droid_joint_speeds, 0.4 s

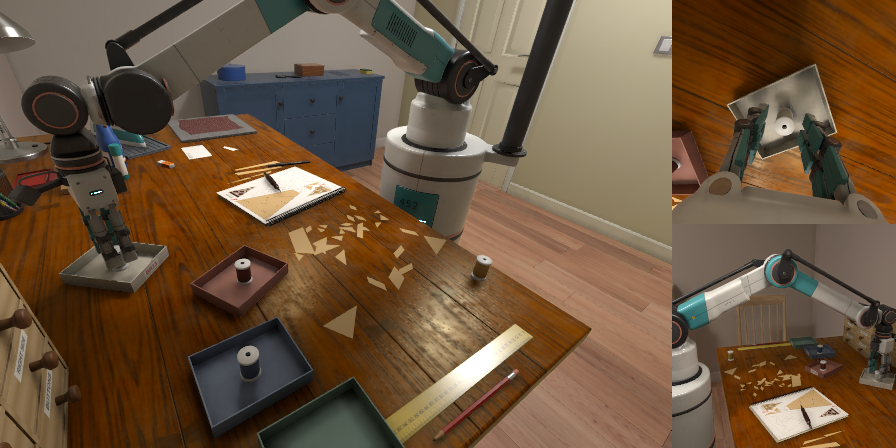R joints 31 65 118 0 90 -13, 737 -416 49, 0 0 -100, -30 -95 0, 52. Torso joints 65. Camera 990 154 425, -76 -36 -53, -45 89 5

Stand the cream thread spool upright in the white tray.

[0.00, -0.28, -0.20, 0.00, 0.00, 0.00, 0.20, 0.000]
